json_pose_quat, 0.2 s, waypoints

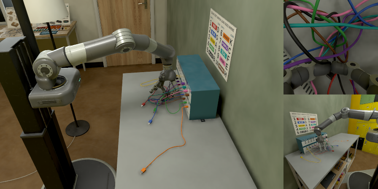R 694 232 48, 2 -24 -97, -78 61 -17, 0, tips 0 -13 158, 30 123 159, 0 9 161, -30 125 156. Base. Camera 510 -1015 893, 0 83 -55, 100 -4 -5
{"arm": {"position": [0.694, 0.232, 0.048], "rotation": [0.042, 0.428, -0.896, 0.114], "gripper": 0.000, "thumb": [0.000, -0.013, 0.158], "index": [0.030, 0.123, 0.159], "middle": [0.000, 0.009, 0.161], "ring": [-0.030, 0.125, 0.156]}, "base": [0.000, 0.000, 0.000]}

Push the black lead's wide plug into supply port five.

{"arm": {"position": [0.691, 0.229, 0.060], "thumb": [0.000, -0.008, 0.157], "index": [0.030, 0.125, 0.158], "middle": [0.000, 0.003, 0.160], "ring": [-0.030, 0.125, 0.157]}}
